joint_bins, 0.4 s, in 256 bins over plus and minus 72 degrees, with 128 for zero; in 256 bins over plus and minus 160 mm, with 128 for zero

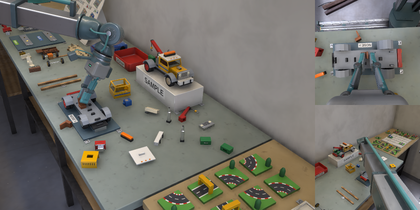R joints 36 81 184 177 -21 -104 138, 590 -488 70, -51 -6 -86, -10 100 -1, 12. Torso joints 708. Base. Camera 386 -1425 620, 39 76 -53, 89 -45 1

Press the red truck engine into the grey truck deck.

128 132 126 126 128 125 126 32 128 128 128 128
